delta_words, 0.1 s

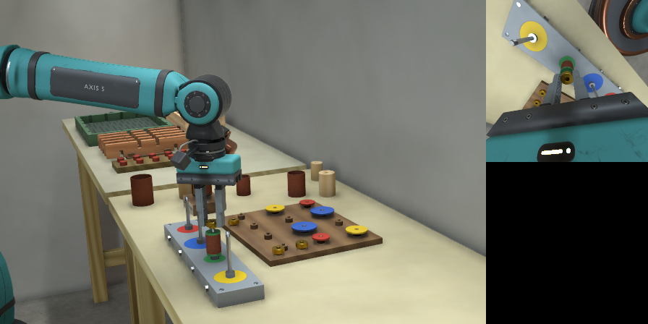R -79 411 1237, 0 100 0, -95 0 30, 23. Camera 517, -1 24 97, 100 5 0

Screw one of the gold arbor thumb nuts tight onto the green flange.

R right 1 down 1 away 1 cw 37 close 23
